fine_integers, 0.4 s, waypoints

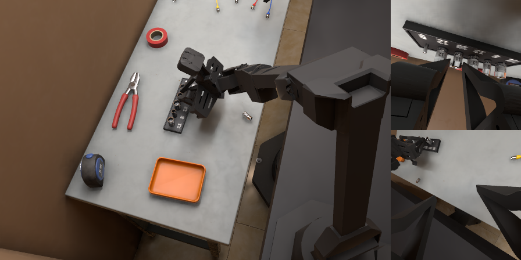R 313 -92 144, 27 51 -81, 56 -77 -30, 66. L 450 184 37, 78 -1 -63, 1 100 0, 20. Camera 235 586 735, 19 -40 -89, -95 -29 -8
31276,-9168,14369,-25377,-6983,-5795,6600,44982,18401,3689,71,22535,-96,1993

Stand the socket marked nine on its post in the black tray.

31283,-9162,14387,-25365,-6947,-5792,6600,41801,17828,6273,-2517,23825,-1877,1997
